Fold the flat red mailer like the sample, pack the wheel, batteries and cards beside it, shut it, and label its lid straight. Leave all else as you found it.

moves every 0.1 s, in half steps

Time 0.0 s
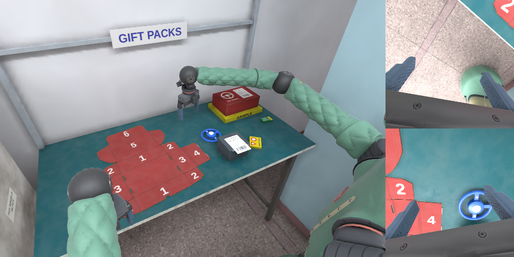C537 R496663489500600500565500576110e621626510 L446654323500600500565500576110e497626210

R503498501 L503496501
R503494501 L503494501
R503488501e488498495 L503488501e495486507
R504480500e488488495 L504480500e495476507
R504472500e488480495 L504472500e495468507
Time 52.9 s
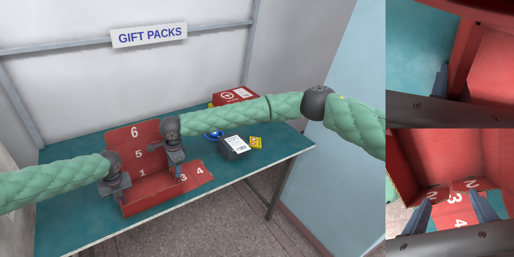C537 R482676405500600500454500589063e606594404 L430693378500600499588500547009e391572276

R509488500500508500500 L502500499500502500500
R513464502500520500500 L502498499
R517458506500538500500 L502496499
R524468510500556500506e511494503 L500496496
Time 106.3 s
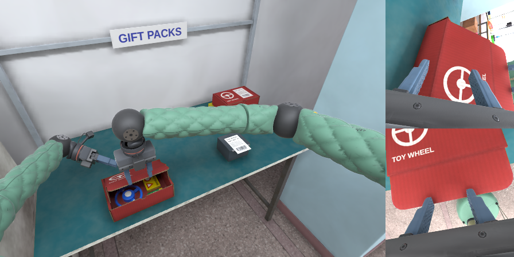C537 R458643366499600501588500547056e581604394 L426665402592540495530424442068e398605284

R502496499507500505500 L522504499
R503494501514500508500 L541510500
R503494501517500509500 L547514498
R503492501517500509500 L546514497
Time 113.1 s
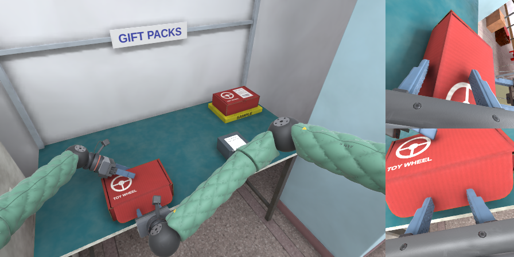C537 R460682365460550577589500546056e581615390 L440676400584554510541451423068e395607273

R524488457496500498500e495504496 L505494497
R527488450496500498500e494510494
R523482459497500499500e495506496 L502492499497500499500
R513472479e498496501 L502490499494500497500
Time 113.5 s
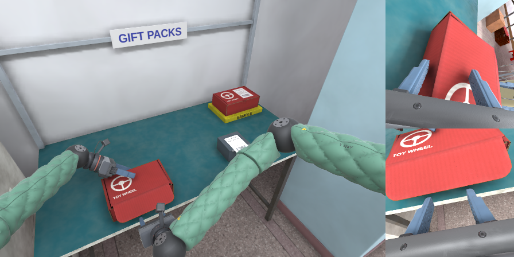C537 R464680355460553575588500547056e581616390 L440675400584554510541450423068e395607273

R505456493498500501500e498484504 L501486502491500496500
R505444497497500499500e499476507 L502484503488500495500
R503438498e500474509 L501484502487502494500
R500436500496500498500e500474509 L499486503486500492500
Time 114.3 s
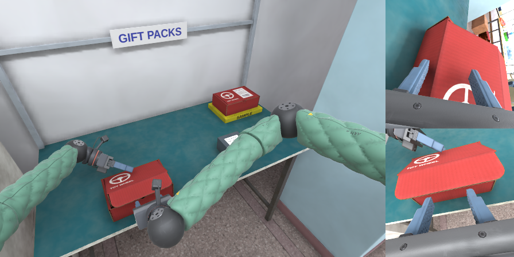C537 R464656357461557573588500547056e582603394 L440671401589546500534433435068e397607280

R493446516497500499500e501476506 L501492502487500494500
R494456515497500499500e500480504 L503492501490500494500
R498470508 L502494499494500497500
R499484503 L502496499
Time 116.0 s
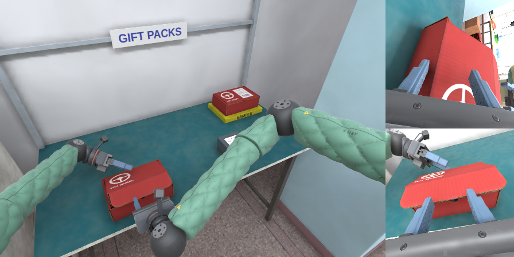C537 R463656358456533584588500547056e576601392 L439671402591541496531426441068e398608283

R497506511510500506500e492506493
R496502514505500504500e495504496
R499502510504500502500
R498504505
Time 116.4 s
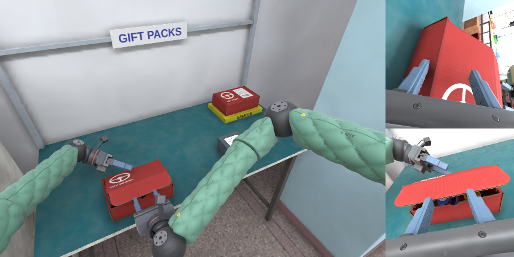C537 R461658360455526585589500547056e575601391 L439671402591541496531426441068e398608283

R497506506
R497508506 L503496498501500502500
R496510509 L503496498
R496512514 L503496498504500502500
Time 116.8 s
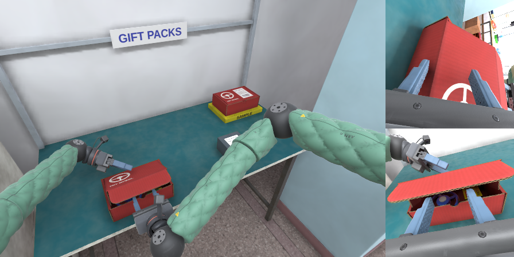C537 R460660362455526585588500547056e575602391 L439671402591542496531426440068e398607282

R496514514 L503498498
R493516516e495508496 L502498496504500502500
R490516519 L502498496506500503500
R491514521
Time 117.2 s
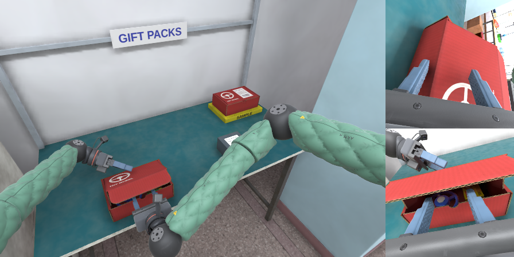C537 R458664367455526586589500546056e575603391 L439671401590543498533429437068e397607281

R491514521 L503498498504500502500
R489514522
R490512519e494508494
R492508518e493504495
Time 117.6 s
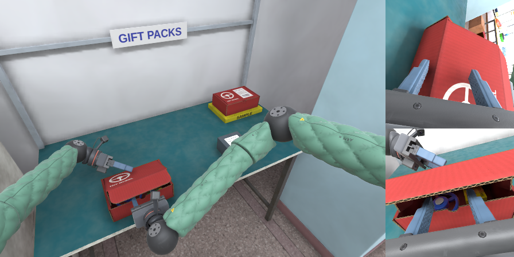C537 R455668372455526586589500546056e576605391 L439671401590544499533430436068e397607280

R494504517e493504495 L503496498501500502500
R496502509500500500500
R501498502
hold
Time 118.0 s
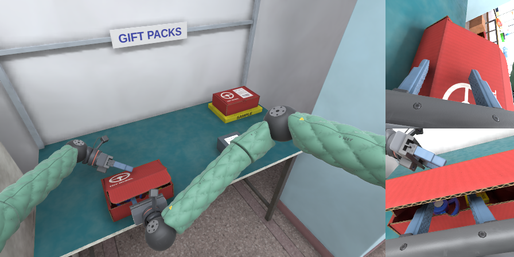C537 R454669374455526586589500546056e576605391 L440671401589545499534431436068e397607280

hold
R512490481497500499500 L501498497503500501500
R522482462496500498500
R530476444494500497500e496502498 L502496496504500502500
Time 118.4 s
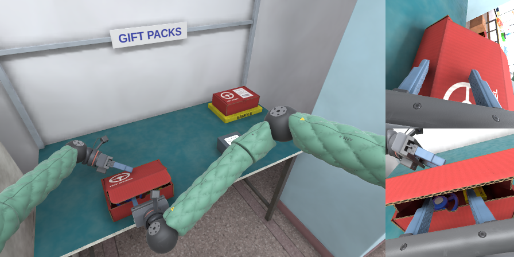C537 R456668370455528585589500546056e576605391 L439671401589545499534432435068e397607280

R533470437491500496500e497498499 L502496496505500502500
R530458444487500494500e501494502 L501496497
R523448459486500492500e506488506
R511444480489500493500e507482508
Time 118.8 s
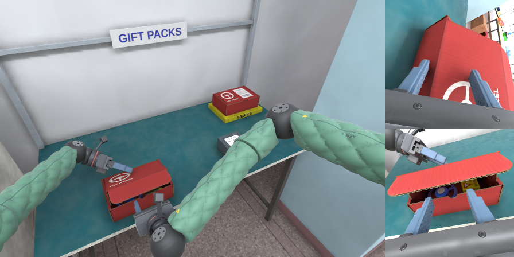C537 R462659358457537582588500547056e577602392 L439671401589545500534433434068e397607279

R502452496490500494500e507482508
R496470509e506488506
R494488517e504498502
R495496512e500502500
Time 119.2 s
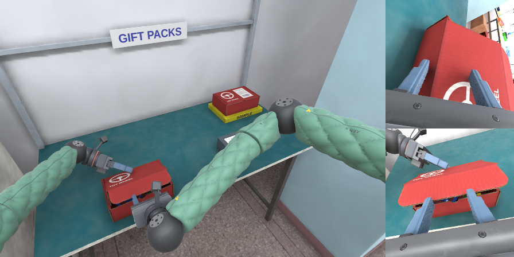C537 R461653360458542580588500547056e579599394 L439671401589545500534433434068e397607279

hold
hold
hold
hold
R504502500 L503496498498498501500
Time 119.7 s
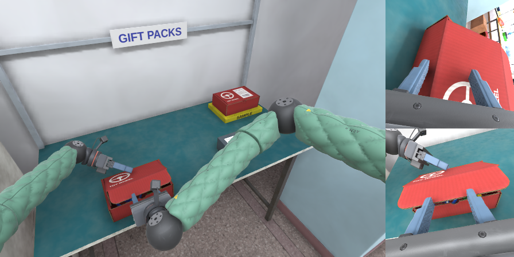C537 R461653360458542580588500547056e579599394 L439671401589545500534433434068e397607279

R504506500 L503496498496498500500
R503510501501500502500 L502494499495500498500
R501514502502500503500 L503494501495500498500
R501518502504500502500 L503494501496500498500
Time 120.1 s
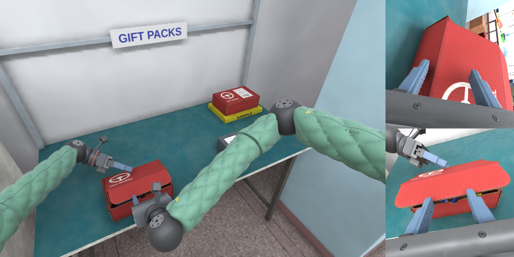C537 R461655361457541581588500547056e579601393 L439671401589545499534431436068e397607280

R500522504504500502500e491512492 L502496499496500498500
R498522508506500503500
R497520511506500503500 L503496498497500499500
R497514506504500502500
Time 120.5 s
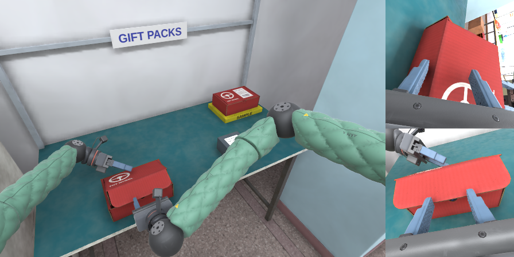C537 R461661362456537582588500547056e578603392 L439671401590544499534429438068e397607280

hold
hold
hold
R498506508503500501500
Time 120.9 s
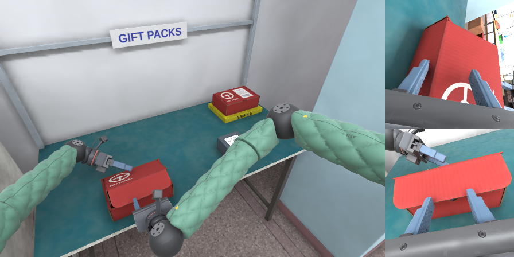C537 R460662362456536582588500547056e578604392 L439671401590544499534429438068e397607280

R494514515505500502500
R493518520506500503500
R491518521507500505500e492508493 L504498495501500502500
R489514520506500503500e489506493
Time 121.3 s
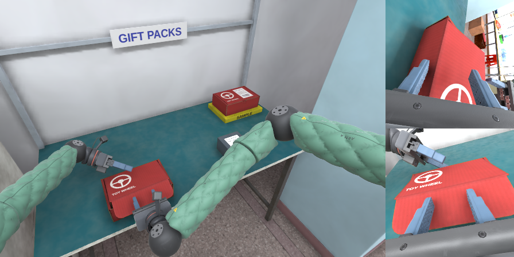C537 R458666367455531584588500547056e577605391 L439671401590544499534430438068e397607280

R489512520504500502500e495508496 L502496496503502501500
R489512522504500502500e495508496
R490510524504500502500 L503498498501500502500
R491506521
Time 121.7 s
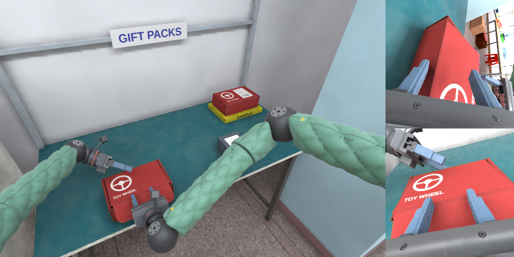C537 R455669372455528585588500547056e577605391 L439671401589545499534431437068e397607280

R492504518
R497500511 L503496498502500499500
hold
hold
hold
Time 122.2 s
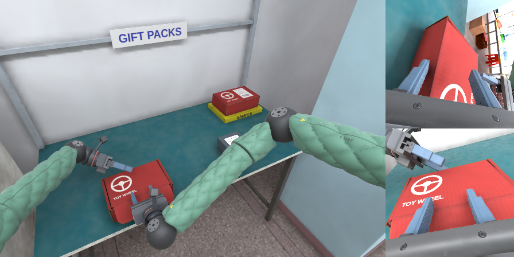C537 R454670374455528585588500547056e577606391 L439671401590545500534431436068e397607279

R516478479494500497500e502492503 L504498495505500504500
R530458460487500494500e510482510 L504500495511500507500
R535450453484498493500e516484512 L504500495514500508500
R537454452481496495500e524490514 L507502496514500508500
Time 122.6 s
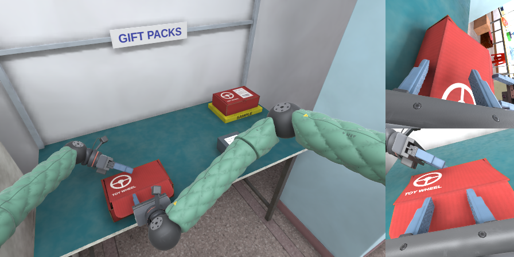C537 R459663367455536582588500548056e579602393 L440672400588548503537437431068e396607277

R540462450477494499500e535498517
R540470450474490503500e545508518
R530486464471488510500e556520519 L502498499501500502500
R517500481470488517500e563528517
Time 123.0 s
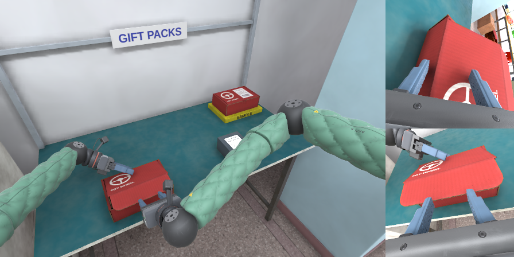C537 R466657358449550570584513553056e590603397 L440672400587550505538441429068e395607276

R508510493472488520500
R507514496475488521500
R504506500485492513500
R503500498
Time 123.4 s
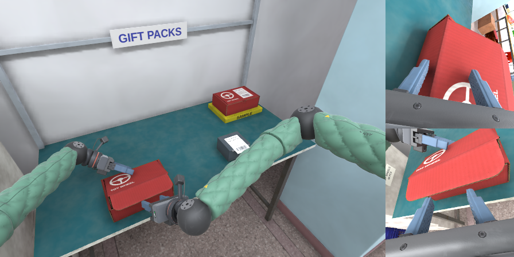C537 R468660357437554556577533555056e602610399 L440672400586550505538441429068e395607275

hold
hold
R494504510
R487512521500502500500e494504497
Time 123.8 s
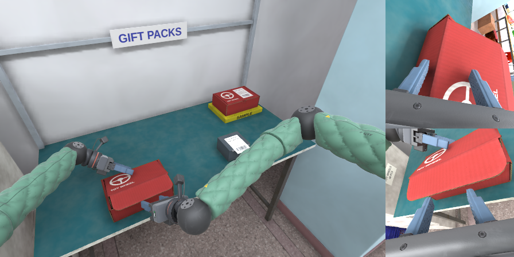C537 R467661357437554556577533555056e602610399 L440672400587550505538441429068e395607275

R486516524e494504497
R489512518e496504498 L503496498500500500500
R495504512 L502494499495500498500
R498498508497500499500 L502492499491502496500
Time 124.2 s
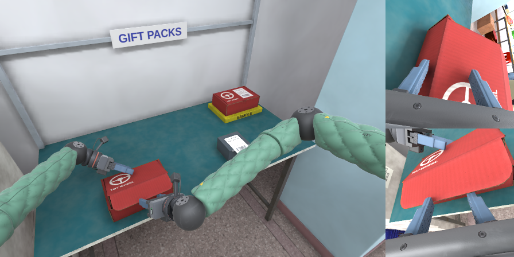C537 R464664362437554556577533554056e602611399 L440672400587549504538439430068e396606276

R497494511496500498500 L502490499489502493500
R495490512496500498500 L503490501487500494500
R494490515 L503490501487500494500
R494494517500502500500 L504490500489502493500
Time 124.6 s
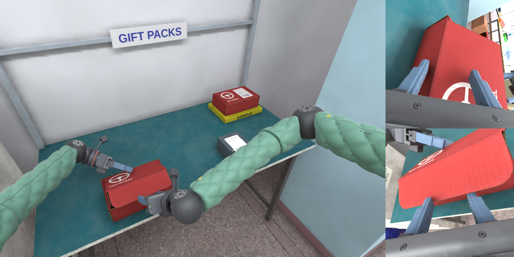C537 R463663364438556554577534554056e602610399 L439671401589546500535432436068e397607279

R493498520503502501500e493496499 L503492498489502493500
R490502524504502502500e493498499 L503492498490500494500e513504534
R489508525506502503500 L504492500491500496500e513504534
R489512525508502502500 L504494500494500497500
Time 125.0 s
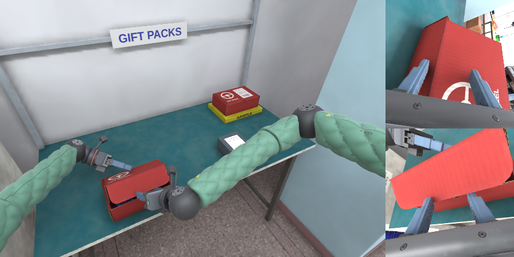C537 R461664368437554556577534554056e602609400 L439670401591542497532426441068e398607282

R489512525511504503500 L505494497495502498500
R489512525514506504500 L505496497496502498500
R491512521514508501500 L505496497
R493510520513508499500e476508490
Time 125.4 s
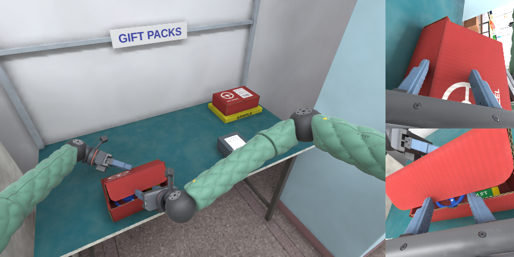C537 R458667373438547562578530555056e600612398 L439670402591541495531425442068e398607283

R495506519513506499500e477502492
R495504516511506499500e477500492
R499502510506504499500
hold
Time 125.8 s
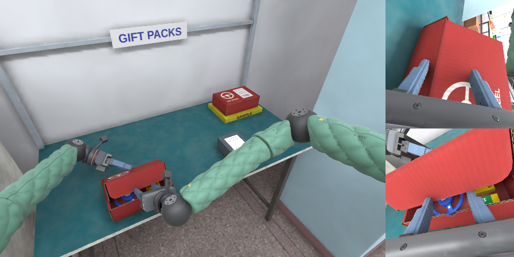C537 R457668376440543568580526554056e597612397 L439670401591541495531425442068e398607283

hold
hold
R502496499505510497500 L502496496500498500500
R503494498509520495500 L502498496501498502500
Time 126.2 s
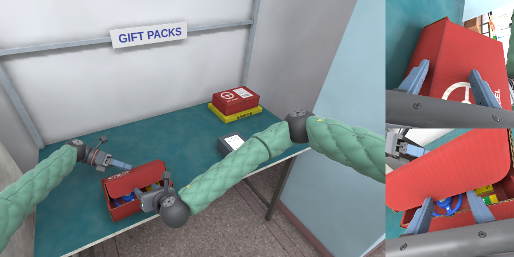C537 R457668376444542571583523551056e595612397 L439670401591541497532425442068e398607282

R502492496510524494500 L502498495505500504500
R504492495512522493500e453510478 L504500495507500505500
R503492498514516492500e458502482 L506502494510500506500
R503490501513510490500e463494487 L508504493511500507500
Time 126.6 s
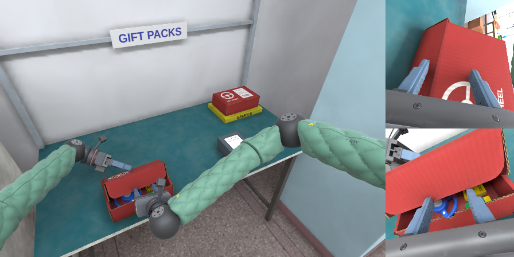C537 R457667376456538582590515541056e587614393 L439670401590544499534430438068e397607280

R504490502515508489500e466490489 L508508493511500507500
R503492501515504489500e469488490 L506504494514500508500
R500496504515494489500 L506504494514500508500
R499498507515484489500 L506504494513502506500
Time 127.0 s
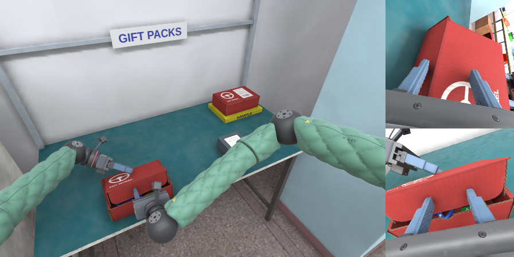C537 R457667376457532585590503544056e582610392 L439671400587549504538438431068e396606277

R501504506509488492500 L506506494511502507500
R502508503 L508508493511500507500
R503508501500500500500 L507512492511500507500
R502506499 L507514492511502507500
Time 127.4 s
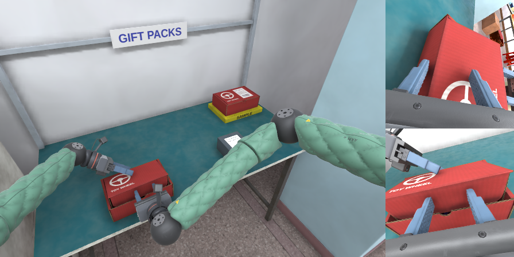C537 R458669375455531584588500548056e582609393 L439673400585552509541446426068e395606273

R502506499 L508516493508502507500
R504508500 L508520493506500506500
R504508500e495506496 L508522493505500504500
R505506497e493504495 L508520493501502502500
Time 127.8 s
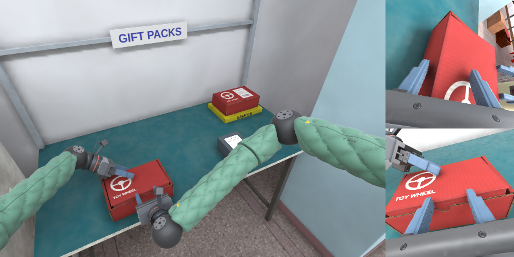C537 R458671374455531584588500548056e582610392 L439676399584554512542451424068e394607271

R505504493 L506518494
R509504488 L503510498498500501500
R516492475 L503510498498500501500
R525480463e499504498 L503506498
